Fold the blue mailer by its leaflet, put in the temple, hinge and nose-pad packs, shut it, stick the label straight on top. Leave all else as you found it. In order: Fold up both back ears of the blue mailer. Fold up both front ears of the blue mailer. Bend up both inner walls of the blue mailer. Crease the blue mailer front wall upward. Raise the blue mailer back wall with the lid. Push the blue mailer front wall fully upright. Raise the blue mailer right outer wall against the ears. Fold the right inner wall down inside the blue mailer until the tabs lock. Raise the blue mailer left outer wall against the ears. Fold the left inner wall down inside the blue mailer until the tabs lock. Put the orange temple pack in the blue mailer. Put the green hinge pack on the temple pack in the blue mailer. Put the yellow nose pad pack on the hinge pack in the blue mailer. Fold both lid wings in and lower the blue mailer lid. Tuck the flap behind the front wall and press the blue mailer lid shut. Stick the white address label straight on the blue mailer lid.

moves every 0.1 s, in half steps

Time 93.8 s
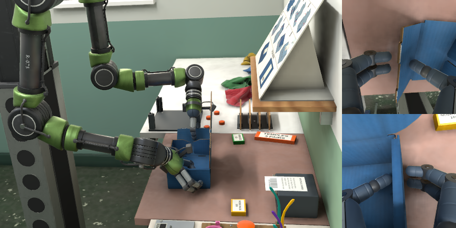C523 R512691555570572497492504400021t500480629i512519630m488519630e391622547 L512689636498599486488486402028t500525632i512480631m488480631e430625653

hold
Lt500496498
R500510500
L502498500
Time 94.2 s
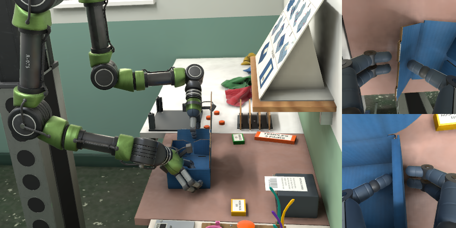C523 R512691556570572497492504400021t500480629i512519630m488519630e391622547 L512689637498599486488486402025t500522630i512480631m488480631e430625653

Lt500499499
hold
hold
Rt500504500i500496500m500496500 L493488489498498500500
Rt500505500m500495500 L485476478494494501500
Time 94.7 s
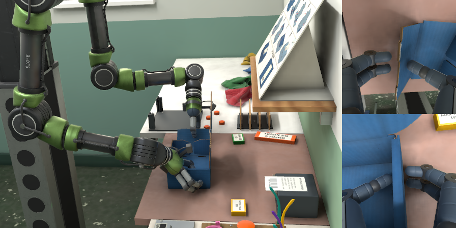C523 R512691556570572497492504400018t500482629i512517630m488518631e391622547 L512688636498599485488485402024t500521629i512480631m488480631e430625653

Ri500495500m500495500 L484468468484494502500
Rt500505500i500495500m500495500 L489466462471496502500
Rt500504500i500495500m500495500 L494468459461500505500
Rt500503498i500499499m500498499 L496474455457500504500
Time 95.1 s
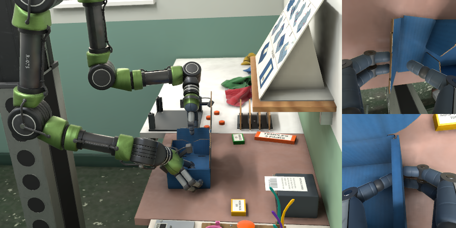C523 R512691555570572497491504400008t500487629i512513631m488513631e391622547 L509682629497595470491469405024t500521629i512480631m488480631e428625653

Rt500505496i500496497m500496497 L496480453459500504500
Ri500497497 L496486453465500503500
Rm500496497 L495494451475500503500
Rt500503498i500495498m500495497 L495502451
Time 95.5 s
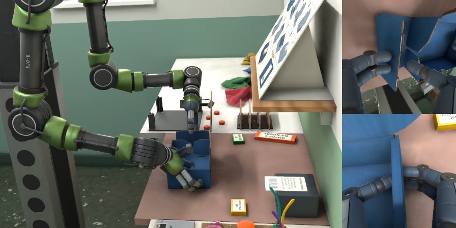C523 R512691555569572497491504400006t500490627i512513630m488513630e391622547 L509680621495588452492452413024t500521629i512480631m488480631e429625653

Rt500504498 L494518455
Rt500506497i500493497m500493496 L495532463i500500499
Rm500493497 L497542475
Rt500505498 L498544488
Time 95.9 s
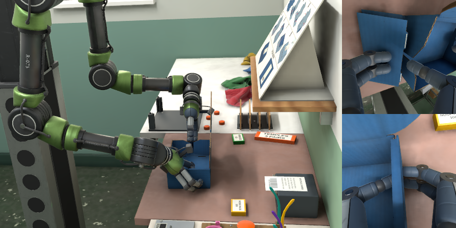C523 R512691555569572496491504400005t500490627i512512630m488512630e391622547 L508685615495587451492451413024t500521629i512480630m488480631e429625653

L500540500
Rt500504498 L501532508502500498500
Rt500504498i500495497m500494497 L502522516510500499500
Rt500503499i500495498 L503512523518500498500t500500501i500500501
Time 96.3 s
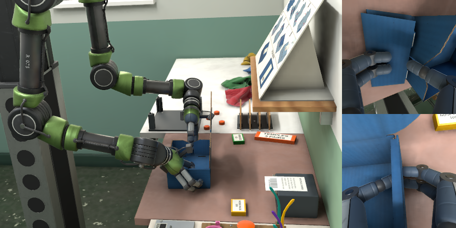C523 R512691555569572496491504400005t500490627i512512630m488512630e391622547 L508690617495589454491454412023t500521629i512480630m488481630e430625653

L503506525525500497500
L502506527527500498500
Rt500502499m500495498 L504510531529500496500
Ri500496498 L503514535531500496500
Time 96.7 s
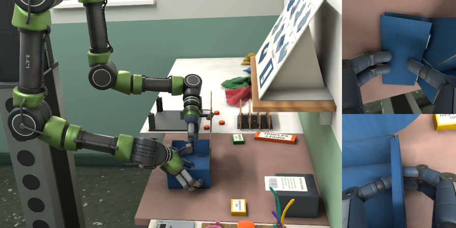C523 R512691555570572496491504400005t500490628i512512630m488512630e391622547 L509691622497595468491468406024t500521630i512480631m488480631e429625653

L502516527525500497500
L500518514518500498500
L500514500
L499510492
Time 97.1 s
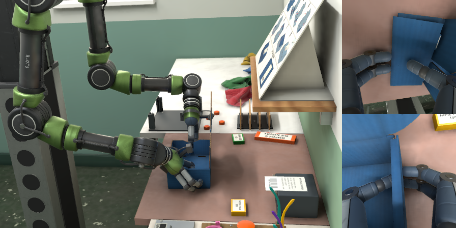C523 R512691555570572496491504400005t500490628i512512630m488512630e391622547 L509694625498597477490477403024t500521630i512480631m488480631e428625654

L499506490500500500500
L499502490t500501500
L499498492496500501500
L499490494492500501500t500503501
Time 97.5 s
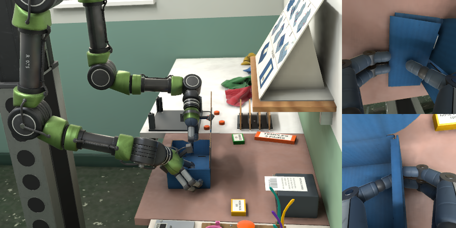C523 R512691555570572496491503400005t500490628i512512630m488512630e391622547 L509694624498597476491476403024t500520628i512479631m488479631e428625654

L499482494488500502500i500501499m500501499
Rt500501500 L499474494484500502500t500503502i500502499m500502499
L499466490477500503500
L499462490469500502500
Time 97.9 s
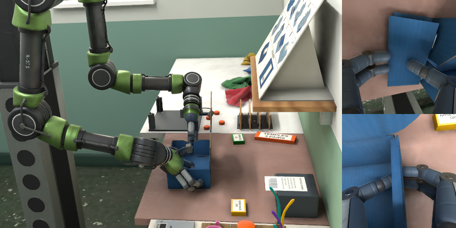C523 R512691555570572496491503400006t500489628i512512630m488512630e391622547 L509689623497594467491467406027t500522630i512478631m488478631e428625653

L500460486461500503500i500504498m500504498
L500464486459500504500
L500474488467500504500i500505498m500505498
hold
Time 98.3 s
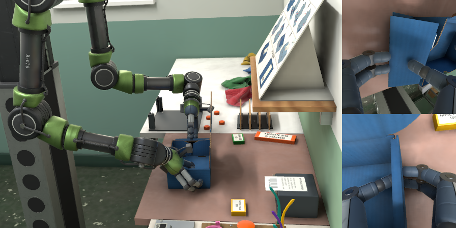C523 R512691555570572496491504400006t500489628i512512630m488512630e391622547 L509684621495586449492449415026t500523630i512479630m488479630e430625653

Lt500497499i500502500m500502500
Lt500499499
Lt500499499i500501501m500501501
hold
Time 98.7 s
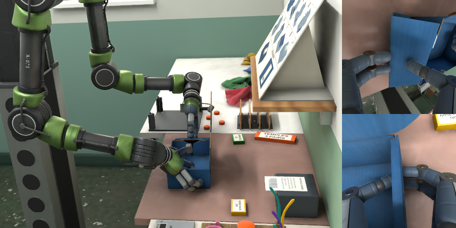C523 R512691555570572496491504400006t500489628i512512630m488512630e391622547 L509683621495585447492447415025t500521629i512479630m488479630e430625653

L500500498t500509500i500491501m500491501
L501502504t500520507i500480507m500480507
L503502508t500529516i500469516m500469516
L505500511496500499500t500526515i500479514m500479514
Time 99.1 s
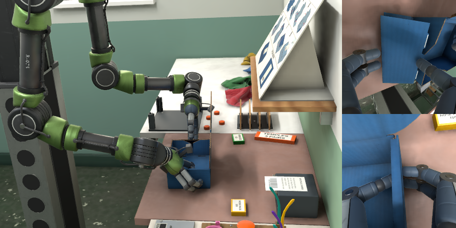C523 R512691555570572496491504400006t500489628i512512630m488512630e391622547 L509683622495585447492447416071t500544641i512455642m488455642e430625653

L507496511494500497500t500517511i500493508m500493508
L507494509492500497500t500503504
Rt500501500 L509492507492502497500t500494501
L509494507492502499500t500492499i500502500m500502500
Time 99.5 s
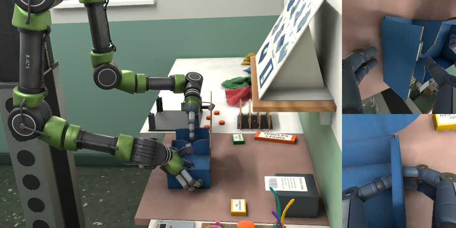C523 R512691555570572496491504400006t500489628i512512630m488512630e391622547 L510683623496582444491443418079t500550647i512454647m488454647e432625654

L509494507492500499500
Rm500496498 L507494507492500499500
L507494507492500497500
L507494509494500497500
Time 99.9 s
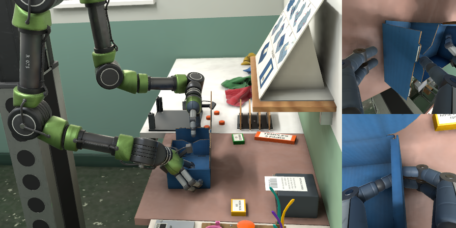C523 R512691555570572496491504400006t500489629i512512630m488512630e391622547 L511682625497580440490440421075t500546646i512454646m488454646e434625654

Ri500497498 L507494509494500497500
L507494507492500497500
L507494507492500497500
L507494507492500499500
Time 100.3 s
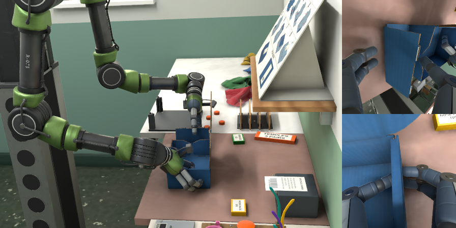C523 R512691555570572496491504400006t500489629i512512630m488512630e391622547 L513680626498577437489437423075t500546646i512454646m488454646e435625654

L507492507492500499500
L507492507492500499500
L505494507
hold
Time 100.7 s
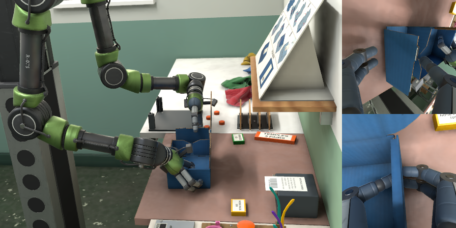C523 R512691555570572496491504400006t500489629i512512630m488512630e391622547 L514679627499575434489434426075t500546646i512454646m488454646e437625655

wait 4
L500500498
hold
L500502498
hold
hold
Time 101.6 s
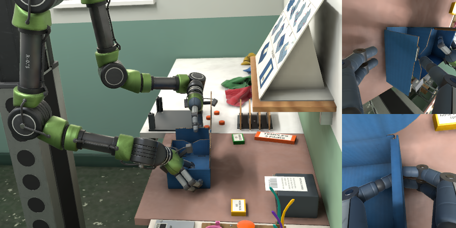C523 R512691555570572496491504400006t500489629i512512630m488512630e391622547 L514679627499575433489434426075t500546646i512454646m488454646e437625655

hold
L497508490
L496514481
L494516473
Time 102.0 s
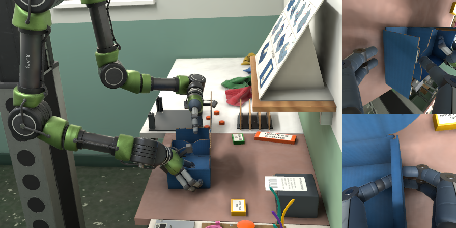C523 R512691555570572496491504400006t500489629i512512630m488512630e391622547 L514681625499575433489434426075t500546646i512454646m488454646e437625655

L496510471
L497504475
L498500482
L498494488500500498500
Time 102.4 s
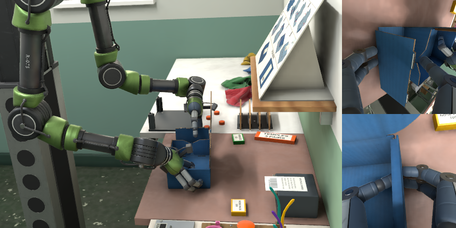C523 R512691555570572496491504400006t500489629i512512630m488512630e391622547 L513682622499575434489434426075t500546646i512454646m488454646e436625654

L497486490
L496476487501500494500
L494470483501500490500m500501500
L491466477500500482500i500502500
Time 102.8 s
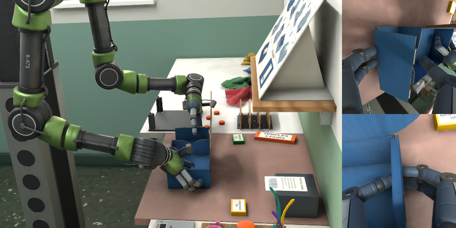C523 R512691555570572497491504400006t500489629i512512630m488512630e391622547 L513678620502575434486435425076t500546646i512453646m488453646e433625654

L488466472501500476500m500502500
L487468466500500470500i500503501
Rm500496497 L485474462499500466500i500504501m500503501
L484480457499500466500
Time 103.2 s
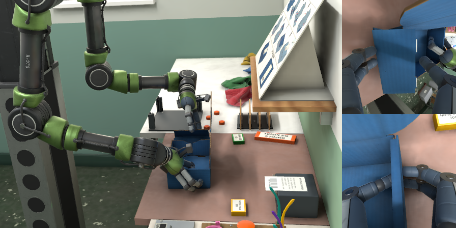C523 R512691555570572496491504400006t500489629i512512630m488512630e391622547 L511673615515574435475439425075t500546646i512453647m488454647e425625653

L484486455498498467500i500505500m500503500
L486492454500498472500m500501500
Rt500502499i500496498 L490498454499500478500i500505500
Rm500495498 L493502461500500486500m500499500
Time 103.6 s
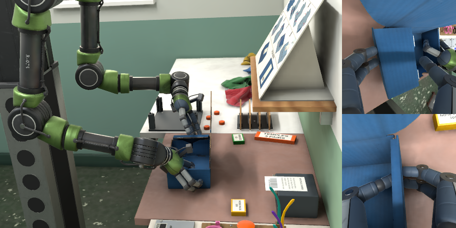C523 R512691555570572497491504400006t500489629i512512630m488512630e391622547 L509671607527571435467444424073t500546646i512455647m488456647e416624653

L494504467499500492500
L497504477
Li500502500
L499502494500500500500
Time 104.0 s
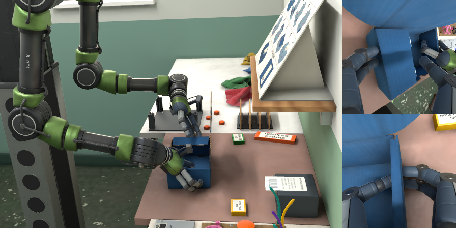C523 R512691555570572496491504400006t500489628i512512630m488512630e391622547 L509672604529571435465445424073t500546646i512457647m488456647e415624654

Li500501500
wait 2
L502502498504498501500t500493492i500499500m500508490
L506502499508496499500t500489486m500512485
L506504497512494498500t500488485m500512485
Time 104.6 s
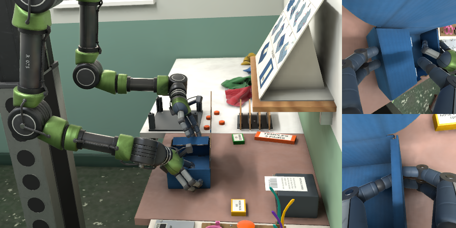C523 R512691555570572496491504400006t500489628i512512630m488512630e391622547 L509672604529572437466446423063t500540640i512456647m488463639e414624654

L507508495517492494500t500489490m500495505
L505510493523488493500t500489495
L505512493527486492500t500490498
L505512491532482488500t500494499
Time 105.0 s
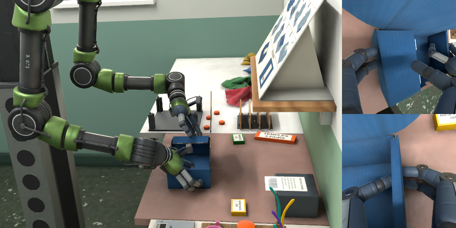C523 R512691555570572497491504400006t500489628i512512630m488512630e391622547 L510674603535578448470457415053t500526630i512455647m488457643e411623656

L506514489532480486500t500495500
L508516489536478485500t500497498i500506500m500507499
Ri500496499 L508518489537478483500t500491495i500514499m500515498
L508520489537478481500t500486491i500523497m500522496
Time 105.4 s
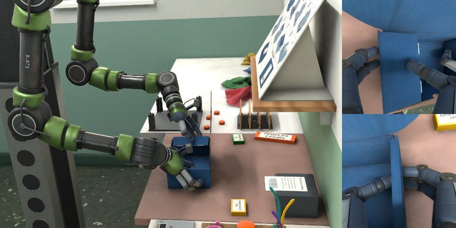C523 R512691555570572496491504400006t500489628i512512630m488512630e391622547 L511677602546583470478478405043t500520628i512460646m488462643e408622661

L508522489533478478500t500487492i500521497m500520496
L507522491525480477500t500490495i500517494m500517492
L506524489517486476500i500515492m500515491
Rt500501500 L506526489507492477500t500497500i500513491m500513490
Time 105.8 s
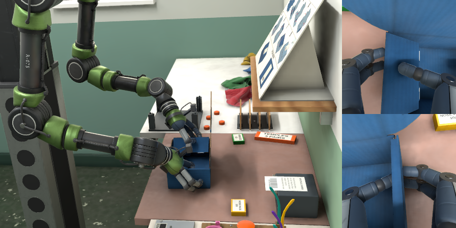C523 R512691555570572496491503400006t500489628i512512631m488513631e391622547 L513680603559580490488497401019t500507620i512470643m488471639e408621667

Ri500496498 L504528488501496476500t500498501i500512491m500513491
L501526490497500479500t500498501m500512493
Rm500495498 L501526492494502483500
Rm500496498 L501522494495502489500m500512497
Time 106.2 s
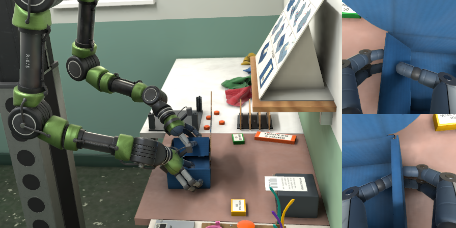C523 R512691555570572496491504400006t500489629i512512631m488513631e391622547 L514682602570571491489499401017t500504620i512470638m488471632e407621670

Lt500500501i500511497m500511498
Ri500497498 L499514492t500501502i500509498m500509499
Lt500503503i500506499m500507499
Lt500504503i500505499m500506499
